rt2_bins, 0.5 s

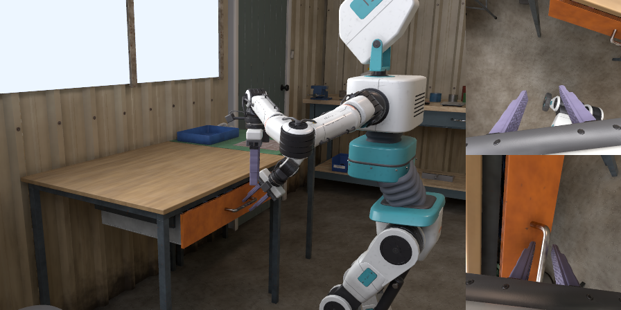R 579 0 679, 70 1 -71, -71 -1 -70, 36. L 356 353 907, 0 0 -100, 42 -91 0, 70. Base. Camera -344 1608 1303, 52 -83 -22, -85 -53 0

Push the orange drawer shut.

0 109 128 146 128 128 128 184 128 128 128 128 128 128 115 128 128 128
